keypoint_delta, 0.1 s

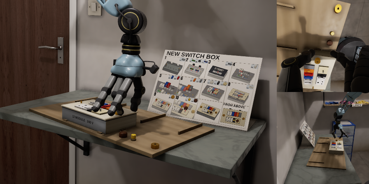R -24 270 1063, -2 100 -2, -57 -3 -82, 50, tips 0 -38 176, 30 122 160, 0 35 178, -30 122 159. Camera 374, 1 20 98, 100 -4 0

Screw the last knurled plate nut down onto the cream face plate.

R514504480484500513520500485t500500500i500504496m500500500r500503497
